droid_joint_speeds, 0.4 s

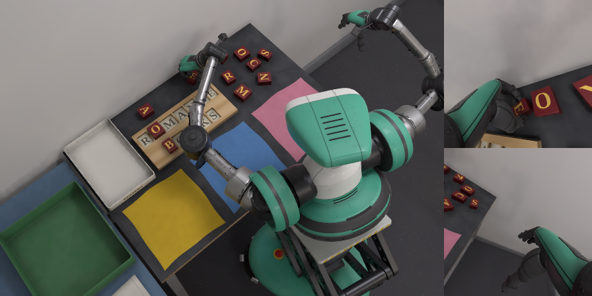R joints 74 76 -12 118 -100 100 -149, 495 -348 179, 0 0 -100, 100 0 0, 96, tips 15 -12 123, 21 106 124, 4 106 125, -13 107 122, -28 104 102. L joints 110 25 -81 69 49 -94 73, 725 179 24, -6 8 -99, -81 -58 0, 25, tips 15 -25 124, 24 -65 125, 7 -64 126, -10 -42 57, -22 -42 51. Torso joints 87. Base. Camera -265 517 1520, 40 -18 -90, -47 -88 -4

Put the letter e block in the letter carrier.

[-0.01, 0.00, 0.00, 0.00, 0.00, 0.00, 0.00, 0.00, 0.000, 0.000, 0.000, 0.000, 0.000, 0.000, 0.000, 0.000, 0.000, 0.000, 0.000, 0.000, 0.000, 0.000, 0.000, 0.12, -0.03, 0.08, -0.02, 0.04, -0.16, -0.04, 0.89, 0.000, 0.000, 0.000, 0.000, 0.000, 0.000, 0.000, 0.000, 0.000, 0.000, 0.000, 0.000, 0.000, 0.000, 0.000, 0.000, 0.000, 0.000, 0.000]
